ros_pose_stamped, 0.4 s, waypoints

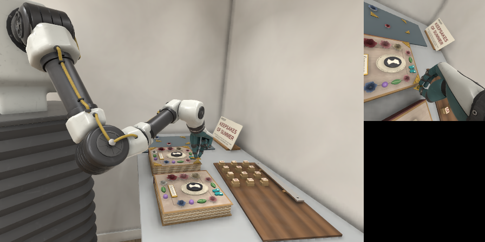R 450 -360 91, 0 1 -100, 98 19 0, 3, tips 15 37 123, 23 53 125, 6 55 125, -10 43 56, -22 42 51. Base. Camera -157 -777 398, 75 62 -23, 65 -76 5
pose: {position: {x: 0.4500, y: -0.3601, z: 0.0910}, orientation: {x: -0.636, y: -0.772, z: -0.002, w: 0.002}}
gripper: {position: 0.0026}
thumb: {thumb_x: 0.0146, thumb_y: 0.0366, thumb_z: 0.1230}
index: {index_x: 0.0233, index_y: 0.0531, index_z: 0.1247}
middle: {middle_x: 0.0057, middle_y: 0.0552, middle_z: 0.1245}
ring: {ring_x: -0.0100, ring_y: 0.0429, ring_z: 0.0559}
little: {little_x: -0.0220, little_y: 0.0417, little_z: 0.0511}
base: {forward: 0.0000, left: 0.0000, turn_left: 0.000}

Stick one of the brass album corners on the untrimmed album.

pose: {position: {x: 0.4256, y: -0.4192, z: 0.0860}, orientation: {x: -0.691, y: -0.723, z: -0.001, w: -0.002}}
gripper: {position: 0.0000}
thumb: {thumb_x: 0.0158, thumb_y: 0.0432, thumb_z: 0.1209}
index: {index_x: 0.0225, index_y: 0.0501, index_z: 0.1235}
middle: {middle_x: 0.0056, middle_y: 0.0514, middle_z: 0.1228}
ring: {ring_x: -0.0101, ring_y: 0.0424, ring_z: 0.0560}
little: {little_x: -0.0213, little_y: 0.0420, little_z: 0.0515}
base: {forward: -0.0001, left: 0.0000, turn_left: 0.000}
